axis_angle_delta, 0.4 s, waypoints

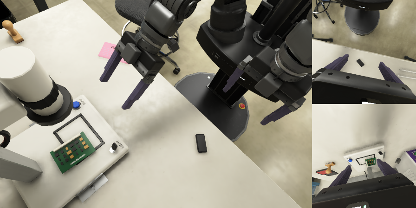R 661 -119 148, 65 -4 -76, 6 100 0, 92. L 442 135 187, 0 0 -100, 0 100 0, 110. Camera 792 118 602, -36 -27 -89, -73 67 9

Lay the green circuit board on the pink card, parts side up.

right position: 14.0 2.4 -6.1; rotation: -0.07 -1.00 -0.05 11.4
left position: 0.0 0.0 0.0
